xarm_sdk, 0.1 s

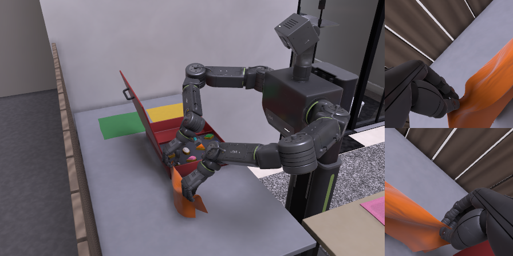R 559 -97 140, 1 -1 -100, 100 -8 1, 0, tips 13 35 102, 17 47 104, 4 48 104, -11 45 102, -23 46 92. L 558 102 138, 1 0 -100, -100 8 -1, 0, tips 14 -35 104, 17 -43 106, 4 -40 106, -11 -39 102, -23 -40 92. Base. Camera 876 946 951, -31 -80 -51, -93 37 -2
right.set_servo_cartesian([558.6, -97.5, 140.4, 179.2, 0.3, 85.7])
right.set_gripper_position(0)
right.move_thumb(12.8, 35.1, 102.1)
right.move_index(17.0, 47.3, 104.0)
right.move_middle(3.9, 48.2, 104.1)
right.move_ring(-10.8, 45.3, 102.5)
right.move_little(-23.1, 46.1, 92.1)
left.set_servo_cartesian([558.2, 101.7, 137.9, -179.6, -0.1, -94.5])
left.set_gripper_position(0)
left.move_thumb(13.6, -34.6, 104.2)
left.move_index(17.2, -43.4, 105.6)
left.move_middle(3.8, -40.4, 105.7)
left.move_ring(-10.9, -38.5, 101.8)
left.move_little(-22.8, -39.8, 91.8)
base.move(0.0, 0.0, 0.0)

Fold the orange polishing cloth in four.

right.set_servo_cartesian([537.0, -97.4, 130.9, 179.3, 0.2, 85.7])
right.move_thumb(13.2, 38.0, 101.2)
right.move_index(16.9, 45.2, 103.2)
right.move_middle(3.9, 47.9, 103.7)
right.move_ring(-10.8, 45.2, 102.5)
right.move_little(-23.1, 46.0, 92.1)
left.set_servo_cartesian([536.1, 102.7, 128.4, -179.5, 0.0, -94.5])
left.move_thumb(15.6, -56.3, 94.0)
left.move_index(16.2, -30.0, 99.6)
left.move_middle(4.2, -33.0, 101.6)
left.move_ring(-10.9, -38.4, 101.7)
left.move_little(-22.7, -39.8, 91.8)
base.move(0.1, 0.2, 0.0)
